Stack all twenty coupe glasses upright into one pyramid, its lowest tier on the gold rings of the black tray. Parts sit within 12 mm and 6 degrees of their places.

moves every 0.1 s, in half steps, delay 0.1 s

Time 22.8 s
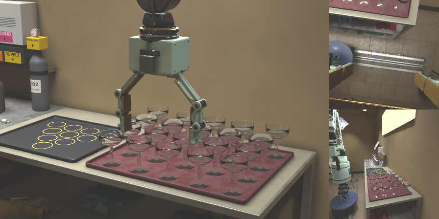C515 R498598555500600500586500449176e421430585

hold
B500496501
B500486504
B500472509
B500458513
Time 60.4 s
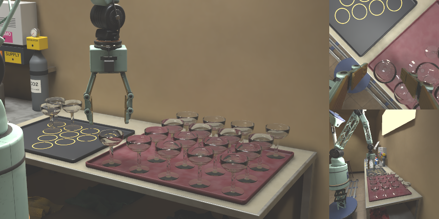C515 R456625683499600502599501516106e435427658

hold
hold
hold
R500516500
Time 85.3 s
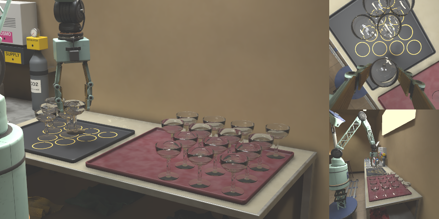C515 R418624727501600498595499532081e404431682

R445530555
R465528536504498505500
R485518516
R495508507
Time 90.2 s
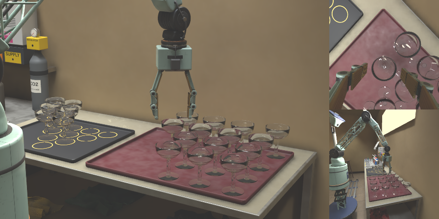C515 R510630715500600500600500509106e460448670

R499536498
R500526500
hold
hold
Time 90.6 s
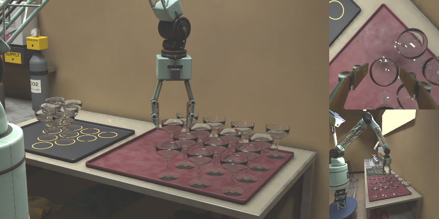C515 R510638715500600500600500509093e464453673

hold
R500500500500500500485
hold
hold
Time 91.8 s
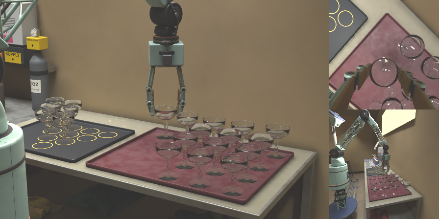C515 R502624716501600501600499506083e454443669

R390458510498512504500
R389462511498512504500
R389468511498512504500
R387470513498514504500
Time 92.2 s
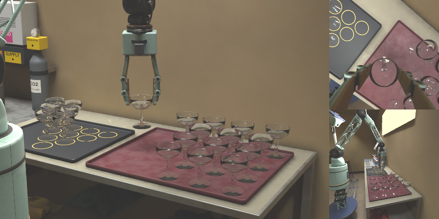C515 R479615718502600500600498498083e438433667

R387472513500514506500
R384474512501514504500
R384476512501514504500
R384478512500514506500
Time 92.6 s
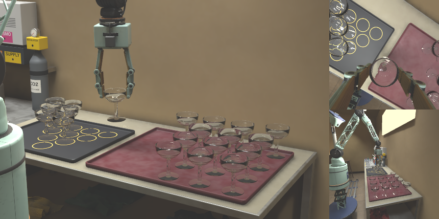C515 R455610720502600500599498487083e422426666

R386480511500514506500
R384482512500514506500
R383482511500514506500
R383486514500514506500
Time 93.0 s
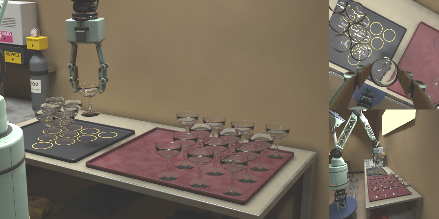C515 R431605722502600500597498477083e407421665

R383490514500512506500
R383492514501512504500
R383496514501512504500
R389504511500510506500
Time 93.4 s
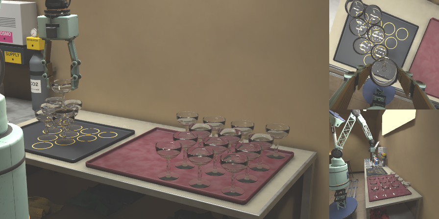C515 R407603724503600500595498468083e393418664

R398516511500508506500
R426534509
R458558507500504506500
R485582505
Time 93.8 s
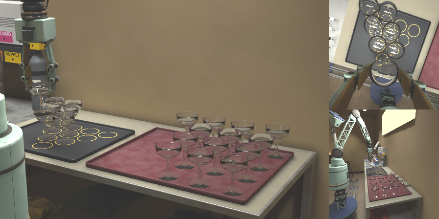C515 R389608726502600500593498464083e382419668

R496600501
R500596500
R502576499503500500500
R502544499
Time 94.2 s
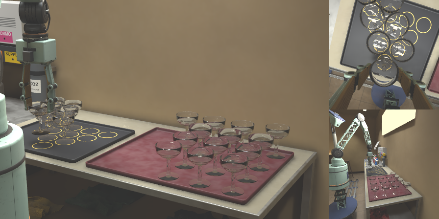C515 R388627726500600499593500463083e384430685

hold
hold
R500498500
hold
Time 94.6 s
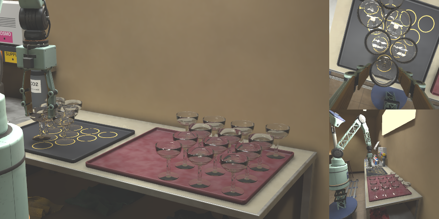C515 R388630726500600500593500463083e384433690

hold
R500514500
R500528500
R500534500
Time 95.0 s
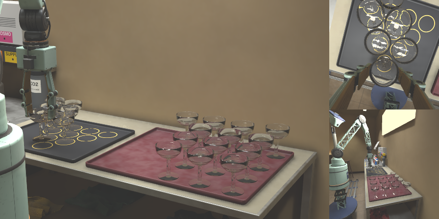C515 R388632726500600500593500463083e384434691

R500528500
R500518500
R500512500500500500523
hold
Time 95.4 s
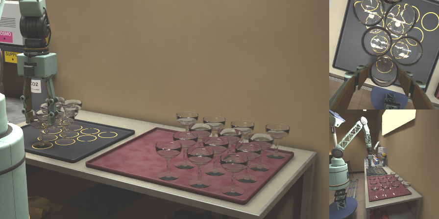C515 R388638726500600500593500463083e385438697

R500502500
hold
hold
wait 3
R500476500
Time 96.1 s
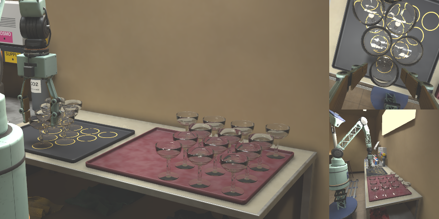C515 R388638726500600500593500463106e385439698

R503452500
R518440500500502500500
R542450503500506500500
R573462508498512501500
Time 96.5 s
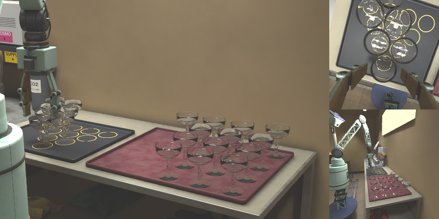C515 R389630726500600500593500462106e385433690

R597468509500516500500
R611478510500518500500
R613482509499518498500
R614486510499520496500
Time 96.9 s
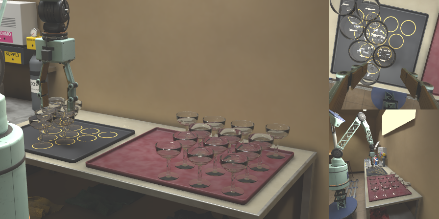C515 R407623728499600500588501453106e397430683

R614490510499522496500
R614492507499524496500
R616494509499524496500
R617498510499524496500
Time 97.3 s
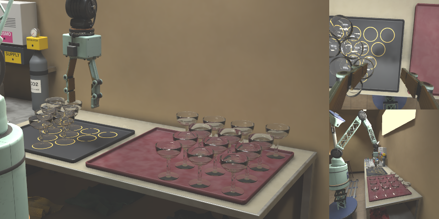C515 R430620730498600500580502440106e411431680

R617498510499524496500
R617500510500524494500
R616500509500524494500
R616502509500524494500
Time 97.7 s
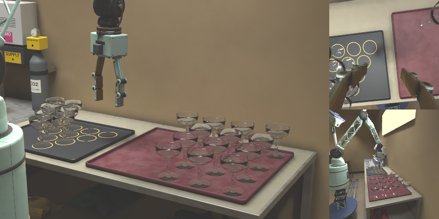C515 R454620732498600500569501427106e425435679

R617502510500524494500
R616504509499524496500
R614506510500524497500
R614508510502524496500
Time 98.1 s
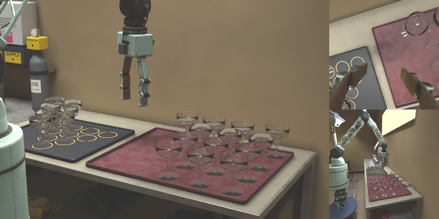C515 R478620734498600500555501417106e438440678

R616508509500522494500
R614512510500520494500
R615514512500520494500
R611518510502518496500
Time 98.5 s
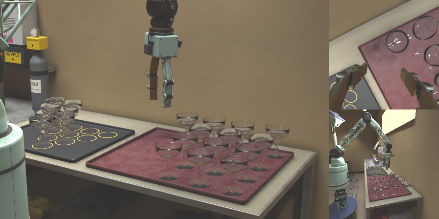C515 R501621736498600500541500409106e451448679

R603522509502514496500
R577528507500510494500
R551526507500508494500
R524516503
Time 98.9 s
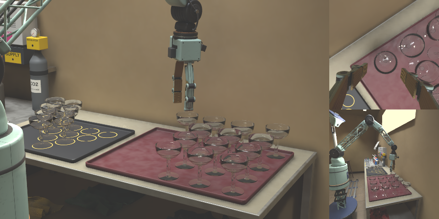C515 R521625738498600500531500405106e463458680

R508508501
hold
hold
R498516501
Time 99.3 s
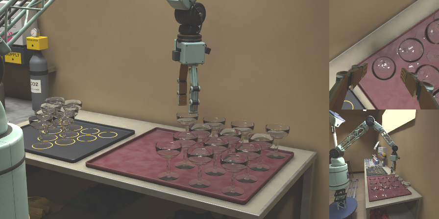C515 R524627739500600500530500404106e464460680

R498530501
R498544501
R500542500500500500483
R500536500
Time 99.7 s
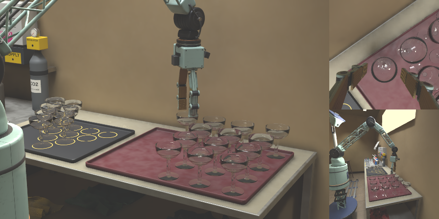C515 R524632739500600500530500404106e466462682

R500526500
R500510500
hold
hold
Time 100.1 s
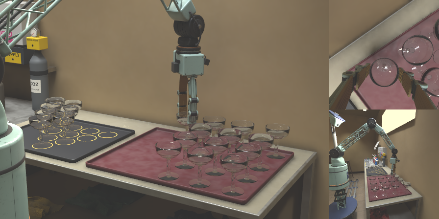C515 R524638739500600500530500404089e468466684

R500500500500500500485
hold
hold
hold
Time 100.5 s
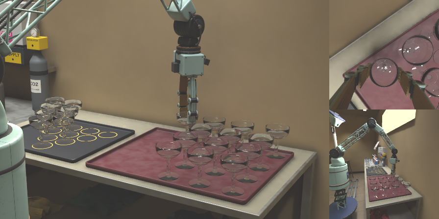C515 R524638739500600500530500405082e468466684

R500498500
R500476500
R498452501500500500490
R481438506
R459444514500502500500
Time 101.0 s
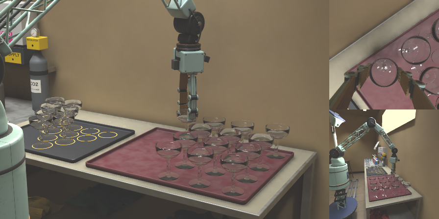C515 R524633739500600500530500404083e466463682

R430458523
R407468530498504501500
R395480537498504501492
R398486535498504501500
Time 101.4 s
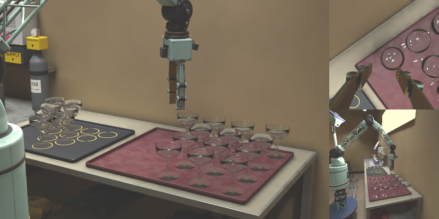C515 R511624743501600501528500404073e456454682

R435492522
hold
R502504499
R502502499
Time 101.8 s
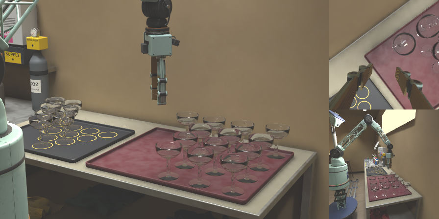C515 R497622748502600500526499403074e446450685

hold
R509500498500500500532
R526502491
R549504484
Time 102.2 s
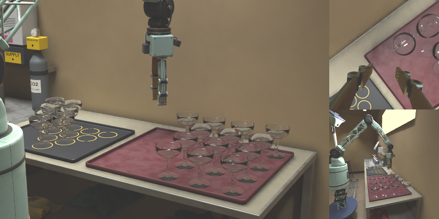C515 R498622748501600500526500403074e447451685

R574506476
R587508473
R590512470
R579516472500500500500
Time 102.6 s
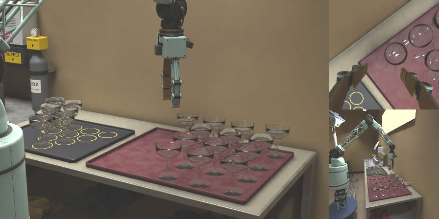C515 R511623743500600500526500404106e456454682

R555522482
R533520490
hold
R503502497
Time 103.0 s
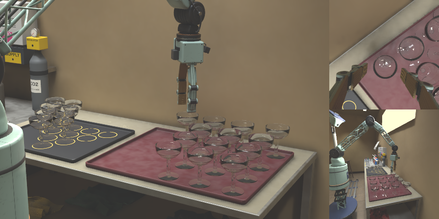C515 R524627739499600500526500404106e464460681

hold
R500500500
R500506500
R501520502
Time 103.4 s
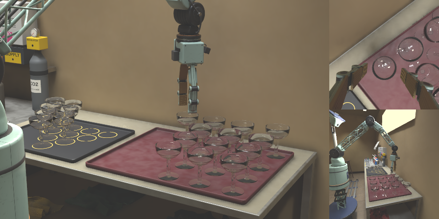C515 R524627739500600500526500404106e464459681

R501534502
R500544500
R499540498500500500483
R500534500
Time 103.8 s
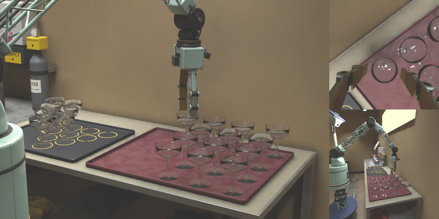C515 R524633739500600500526500404106e466463683

R501522502
R500508500
hold
hold
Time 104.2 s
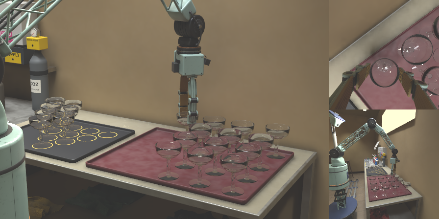C515 R525638739500600500526500404089e468466684

R500500500502500499486
hold
R502500499500500500500
hold
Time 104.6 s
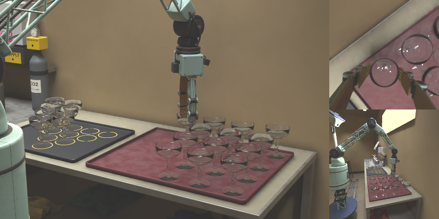C515 R524638739500600500526500404083e468465684

hold
R500500500
R500490500500500500490
R500468500
